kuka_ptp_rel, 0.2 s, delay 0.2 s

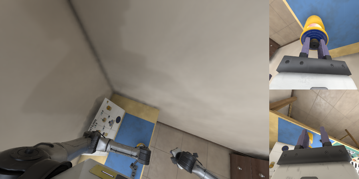R joints 17 62 -84 122 26 -63 -56, 188 -285 209, -1 1 -100, -76 -65 0, 36. L joints 7 7 -84 95 7 -88 47, 128 -72 160, 0 0 -100, 59 81 0, 27. Torso joints 689. Base. Camera 216 21 1014, 39 15 -91, 35 -94 0

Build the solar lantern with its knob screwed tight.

L: PTP_REL {A1 6.02, A2 -0.62, A3 -7.16, A4 0.10, A5 4.98, A6 1.81, A7 -16.90}
L: GRIP(0.4)
